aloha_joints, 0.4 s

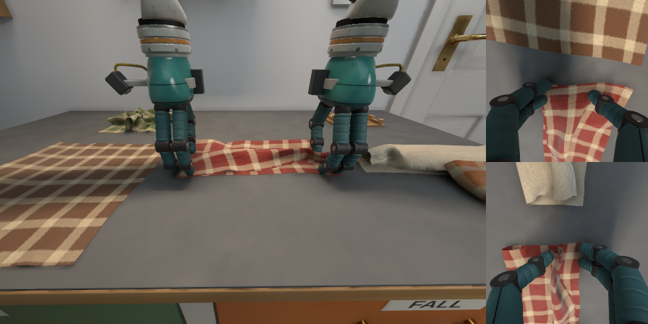R joints 99 61 -78 115 86 -81 -108, 447 -138 195, -1 0 -100, -100 -6 1, 34, tips 0 -28 145, 12 24 146, -12 23 147. L joints 101 54 -78 110 -94 82 82, 454 98 195, -1 0 -100, 100 6 -1, 54, tips 0 38 145, 12 -30 147, -12 -36 146. Torso joints 405. Base. Head 0 30. Camera 189 0 336, 87 0 -50, 0 -100 0
[1.761, 0.942, -1.364, 1.919, -1.638, 1.433, 1.430, 0.43, 0.000, 0.038, 0.145, 0.012, -0.030, 0.147, -0.012, -0.036, 0.146, 1.732, 1.067, -1.365, 1.999, 1.507, -1.406, -1.879, 0.27, 0.000, -0.028, 0.145, 0.012, 0.024, 0.146, -0.012, 0.023, 0.147, 0.405, 0.000, 0.000, 0.000, 0.000, 0.524]

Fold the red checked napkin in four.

[1.759, 0.943, -1.364, 1.926, -1.640, 1.433, 1.437, 0.16, 0.000, 0.016, 0.140, 0.012, -0.012, 0.143, -0.012, -0.019, 0.143, 1.731, 1.066, -1.366, 1.998, 1.508, -1.407, -1.881, 0.14, 0.000, -0.017, 0.142, 0.012, 0.016, 0.144, -0.012, 0.015, 0.145, 0.405, 0.000, 0.000, 0.000, -0.001, 0.524]
